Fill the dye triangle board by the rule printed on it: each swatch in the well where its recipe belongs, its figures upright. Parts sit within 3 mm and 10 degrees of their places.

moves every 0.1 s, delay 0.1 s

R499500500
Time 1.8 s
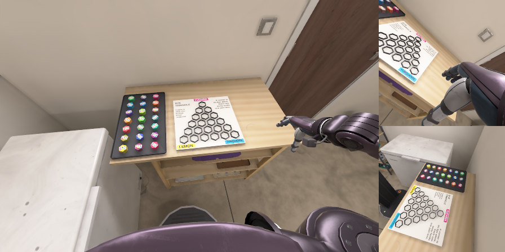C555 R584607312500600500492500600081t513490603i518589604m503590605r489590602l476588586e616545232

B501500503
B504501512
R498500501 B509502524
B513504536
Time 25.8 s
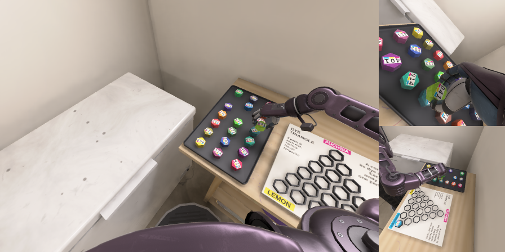C555 R573616325500600501414500551031t513518604i520561605m505562605r492533549l482533544e615555255

R516500441499503500500e507472447
R516500440499503500500e502473445
R516500440499503501500
R516500441499503501500r500501499l500501499
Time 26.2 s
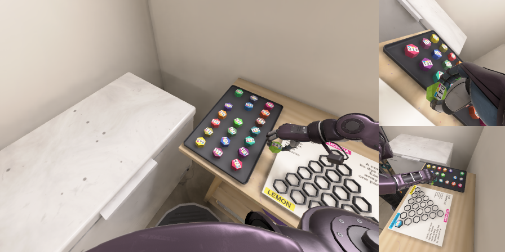C555 R580616302500600501416500554031t513518604i520561605m505562605r492534548l482534543e617544233

R516501441499503500500
R516501442
R515504444500502500500
R513508449500503500500t501513497m500494498r500501500
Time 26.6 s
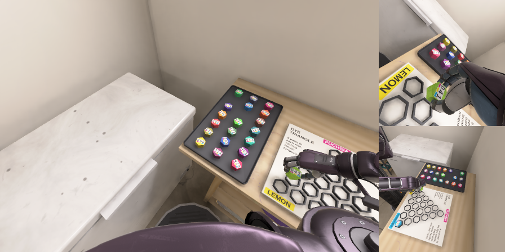C555 R586616282500600501418500557031t513518604i520561605m505562605r492535547l482535543e613537218

R510513464
R505516481
R502512494
R500506499
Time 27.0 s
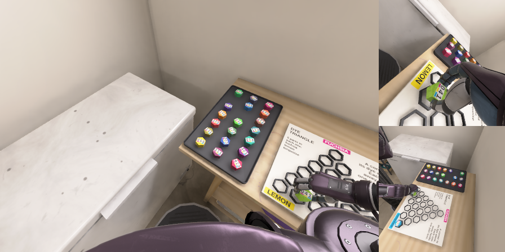C555 R589621269500600501419499559031t513518604i520561605m505561605r492536547l482535542e608536206

R499500500499500500500
hold
hold
R499503501
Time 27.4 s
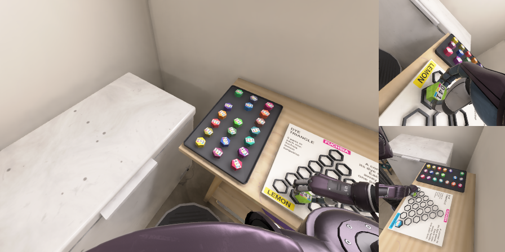C555 R589622268500600500419500559031t513518604i520561605m505561605r492536547l482535542e608537206

R499506501
R499508501
R499507500
R499507500
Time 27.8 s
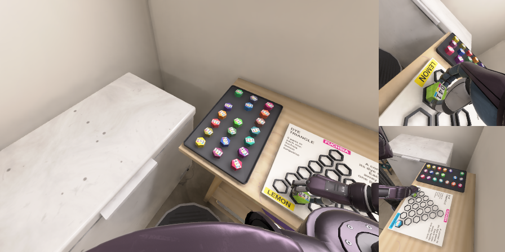C555 R589625268500600500419500559031t513518604i520561605m505561605r492536547l482535542e609538207

R499507501
hold
R499503500
hold
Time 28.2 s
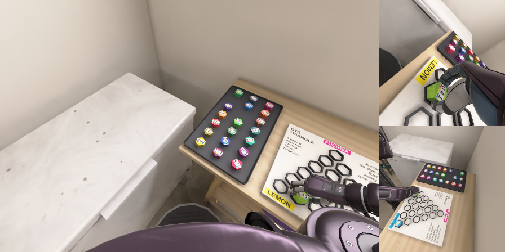C555 R590626269500600500419500559031t511518604i519561605m505562605r492536547l482535542e609539207

hold
R499497499
R499493499
R499490499t504513497i499493499
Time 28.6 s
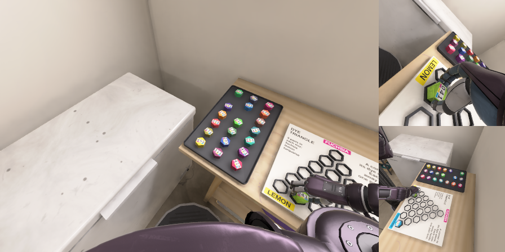C555 R590625268500600500419500559031t512518604i520561605m505562605r492536547l482535542e609538207

R499491500
R499494501
hold
hold
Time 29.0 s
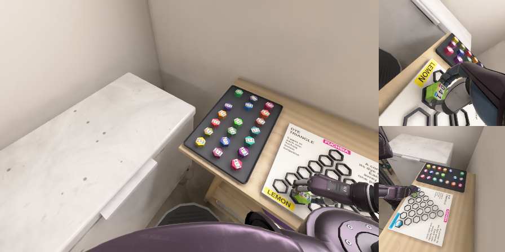C555 R590623268500600500419500559031t514518604i519562605m505561605r492536547l482535542e608537206

hold
Rt500513498
hold
R499500502
hold
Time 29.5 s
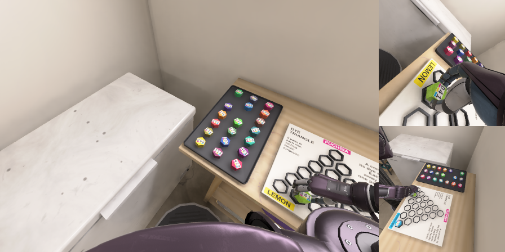C555 R590623269500600500419500559031t513518605i519561605m505561605r492536547l482535542e608537206

R499500502
hold
hold
R498502501
R498504501500499500500
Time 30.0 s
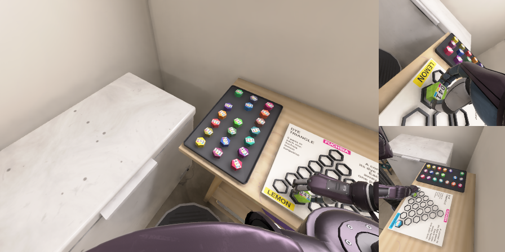C555 R590623269500600500419500559031t513518605i519561605m505561605r492536547l482535542e608538206

R499506501
R499506501
R499507501
R499507501
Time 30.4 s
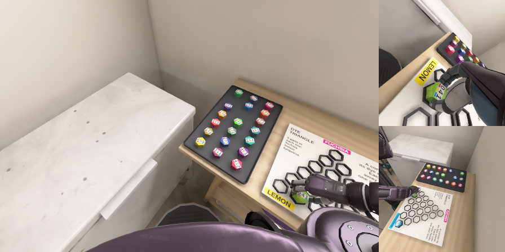C555 R589626269500600500419500558031t513518605i519561605m505561605r492536547l482535542e609539207

Rt500513497i500493499
hold
hold
Rt500507499i500496500m500497500
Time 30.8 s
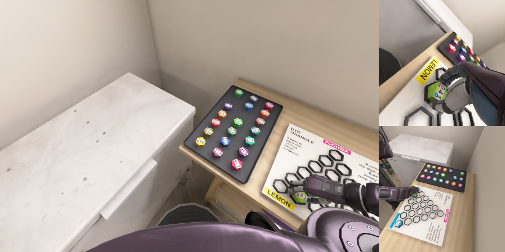C555 R590627269500600500419500558031t513518605i520561605m505561605r492536547l482535542e610540208

Rt501500500i499500500m500499500
Rt500498500i500502500m500502500
Rt500496500i500504500m500504500
hold
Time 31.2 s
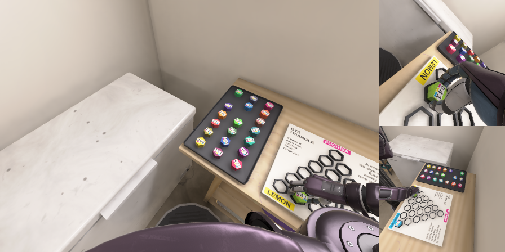C555 R590627269500600500419500558036t513516605i519564605m505564605r492536547l482535542e610540208

Ri500502500m500502500
Rt500498500r500500501l500499503
Rr500499505
R499495500r500500504l501498505
R499486500r500499503l500499502
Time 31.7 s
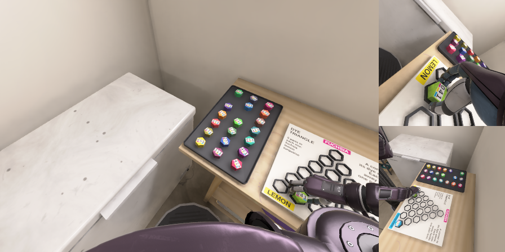C555 R590627269500600500419500558040t513513605i520566605m505566605r492535550l482534545e609539208

R500477508500501500500r500500502l500500501
R503472521500503500500l500500501
R507477537500505500500r500500502
R511486550500507500500
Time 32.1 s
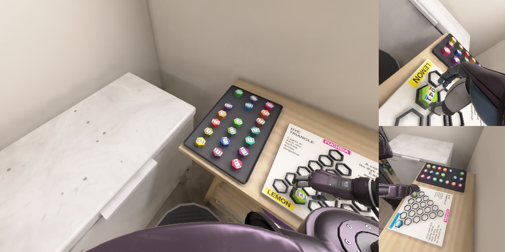C555 R591618274500600500420500560041t513513605i520566605m505566605r492535553l482533547e610536209

R511495557500508500500r500500502l500500501
R511498560500508499500l500500501
R508499561500508499500r500499501l500500502
R507499562500508500500
